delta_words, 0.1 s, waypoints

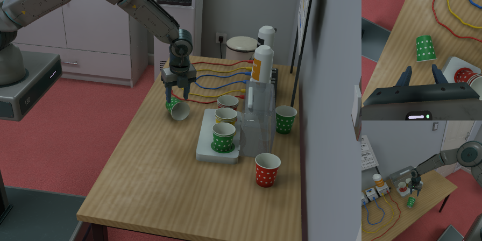R 1 749 1348, -5 98 20, 93 -3 36, 53. Base. Camera 856, 1 53 85, 100 -2 0

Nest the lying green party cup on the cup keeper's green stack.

R left 1 down 2 near 9 tipaway 5 cw 1 tipleft 2 open 1
